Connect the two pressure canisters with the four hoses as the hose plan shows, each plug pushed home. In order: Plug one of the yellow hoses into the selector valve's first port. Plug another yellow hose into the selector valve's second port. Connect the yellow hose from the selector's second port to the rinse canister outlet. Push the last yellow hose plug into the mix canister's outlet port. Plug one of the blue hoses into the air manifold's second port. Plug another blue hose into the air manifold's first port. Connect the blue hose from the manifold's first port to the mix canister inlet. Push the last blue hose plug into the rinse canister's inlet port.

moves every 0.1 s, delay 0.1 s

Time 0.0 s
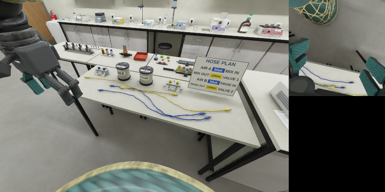C544 R435556310500600501407499536112e552471288 E521543

hold
B500500502
B500500506
B500500512
B500500519
B500500525
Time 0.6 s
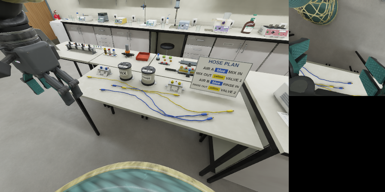C544 R435556310500600501407499536112e552471288 E521543

R499500500 B500500531
B500500536
B500500541
B500500547
B500500552
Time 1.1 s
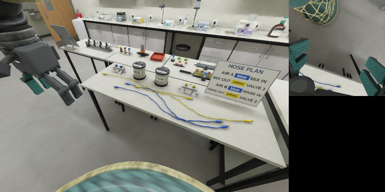C544 R435556310500600501407499536112e553471287 E521543

R499500499 B500500557
B500500561
B500500565
B500500569
B500500572
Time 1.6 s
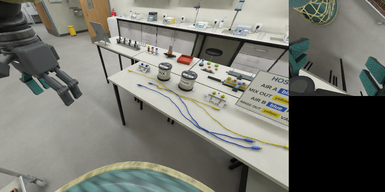C544 R435556310500600501407500536112e553471286 E521543

B500500576
B500500578
B500500580
B500500582
B500500583
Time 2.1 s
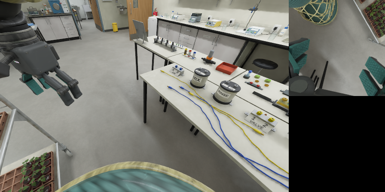C544 R435556310500600501407500536112e553471286 E521543

B500500583
B500500584
B500500584
B500500583
B500500582
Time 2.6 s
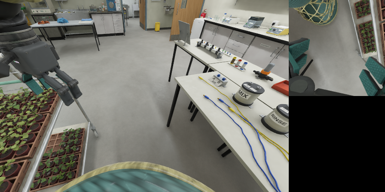C544 R435556310500600501407500536112e553471286 E521543

B500500581
B500500579
B500500577
B500500574
B500500570
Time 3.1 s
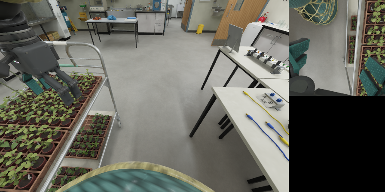C544 R435556310500600501407500536112e553471286 E521543

B500500567
B500500563
B500500559
B500500554
B500500549
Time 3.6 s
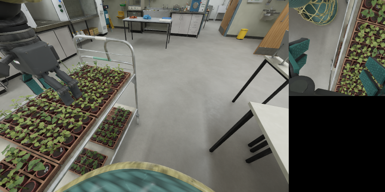C544 R435556310500600501407500536112e553471287 E521543

B500500544
B500500539
B500500534
R501500500 B500500528
B500500521
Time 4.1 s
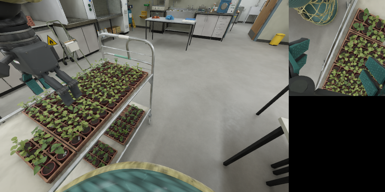C544 R435556310500600501407500536112e552471287 E521543

B500500515
B500500509
B501500503
B506500500
R501500501 B516500500
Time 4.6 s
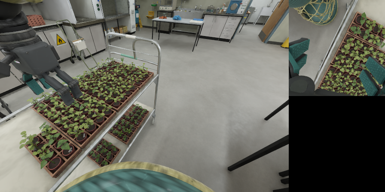C544 R435556310500600501407500536112e551471288 E521543

B526500499
B536500499
B545500499
B552500499
B558500499
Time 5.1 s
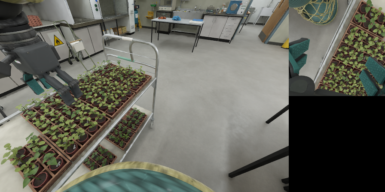C544 R436556310500600501407500536112e551471286 E521543

B563500499
B566500499
B567500499
B565500499
B563500499
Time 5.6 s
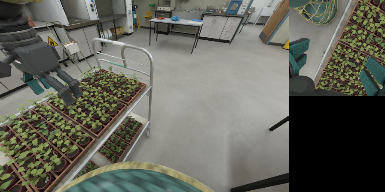C544 R436556310500600501407500536112e550471284 E521543

B558500499
B552500499
B544500499
B536500499
B526500500
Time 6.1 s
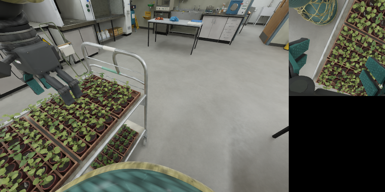C544 R435556310500600500407499536112e551471286 E521543

B515500500
hold
B501500496
B500500489
B500500481
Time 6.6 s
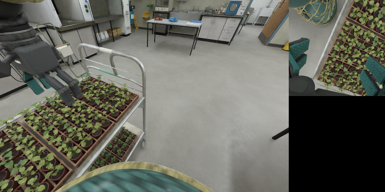C544 R436556310500600501407500536112e552471289 E521543

B499500475
B499500468
R500499499 B500500461
B500500455
B500500450
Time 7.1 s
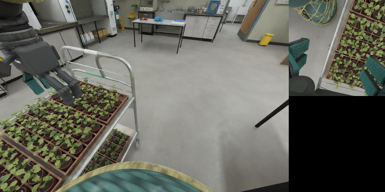C544 R436556310500600501407500536112e551471289 E521543

B500500444
B500500439
R501500500 B500500435
B500500431
B500500426
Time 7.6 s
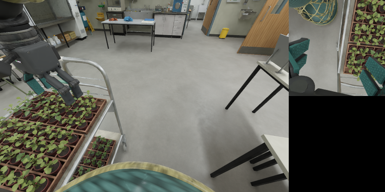C544 R436556310500600501407500536112e550471289 E521543

R500500500 B500500423
B500500421
B500500420
B500500418
B500500417
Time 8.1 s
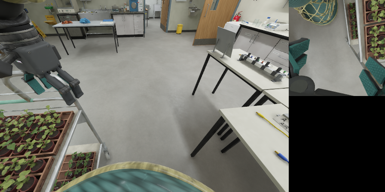C544 R436556310500600501407500536112e550471290 E521543

B500500417
B500500418
B500500419
B500500420
B500500422
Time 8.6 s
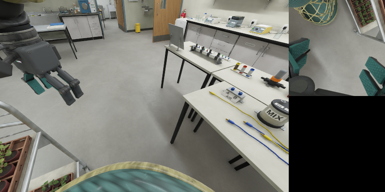C544 R436556310500600501407500536112e550471290 E521543

B500500425
B500500429
B500500433
B500500437
B500500441
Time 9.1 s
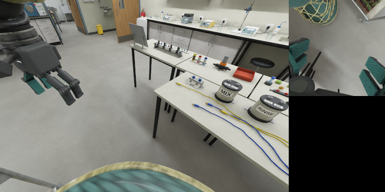C544 R436556310500600501407499536112e550471290 E521543

B500500447
B500500453
R499500499 B500500459
B500500465
B500500472
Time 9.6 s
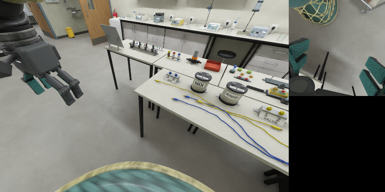C544 R436556310500600501407499536112e551471289 E521543

B500500478
R499500500 B500500485
B500500492
hold
hold
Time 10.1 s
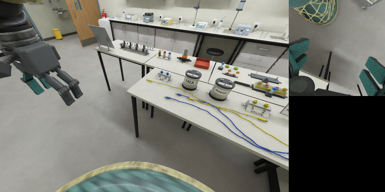C544 R436556310500600501407499536112e552471288 E521543

hold
E492498
E468492
E435483
E404474
E385469
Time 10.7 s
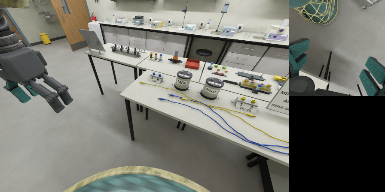C542 R427557302500600501403500525112e544472293 E514541

E384469
E401474
E433482
hold
hold
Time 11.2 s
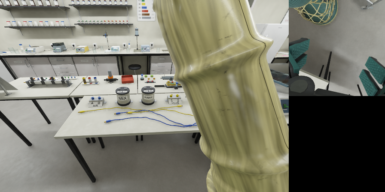C534 R399560251499600500405500470112e503475306 E482533

hold
hold
hold
hold
R508503510500502500460e503509519
R517506521500505499460e512511530
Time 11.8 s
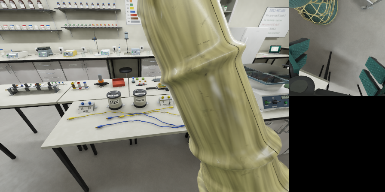C533 R398561246499600501406500465112e499476306 E480532

R528509534500508499460e527505529
R535511539500510500460e539499526
R539512542500512500464e545499524
R539513545500512500500e546500522
R538513546500512499500e547501521
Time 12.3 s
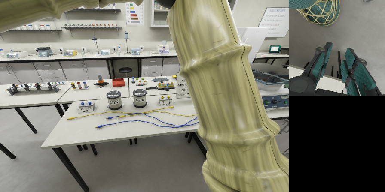C533 R415566266499600500401499483032e515478321 E480532

R538512545500511499500e547503519
R539512545500511499500e548504518
R540513545501512499500
R539513546501512499500
R539513545500512500500
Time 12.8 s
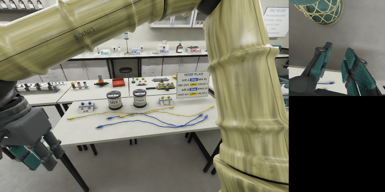C533 R437574291500600500400500505032e542480332 E480532

R539513545500512500500e549510510
R539513545501512499500e546510506
R537512545501511499500e545513506
R537513545501511499500e545515506
R538513546501512499500e545515504
